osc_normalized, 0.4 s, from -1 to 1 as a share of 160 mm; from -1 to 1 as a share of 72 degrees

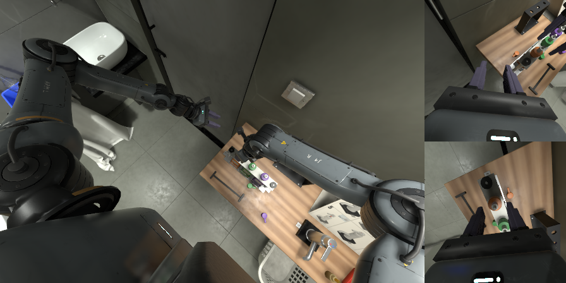R 427 45 1089, 4 11 -99, 98 -20 2, 49. L 468 238 1113, 47 -57 -67, -77 -64 0, 38. Base. Camera 200 34 1811, 24 21 -95, 66 -76 0

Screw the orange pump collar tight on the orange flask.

[0.007, 0.009, 0.017, -0.078, -0.005, 0.455, -0.04, 0.000, 0.000, 0.000, 0.000, 0.000, 0.000, 0.18, 0.000, 0.000, 0.000]
